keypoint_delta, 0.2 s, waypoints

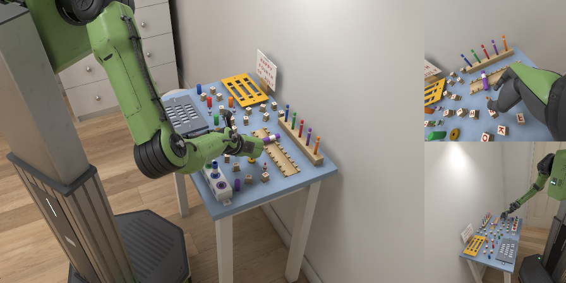R 79 854 892, -10 66 75, 96 26 -10, 18, tips 15 24 125, 15 70 125, 6 43 74, -10 40 66. Base. Camera 927, -3 69 73, 100 4 0

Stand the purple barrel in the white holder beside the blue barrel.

R520490562539540471541540441t500500500i500500501m500500500r500500499 B500500500
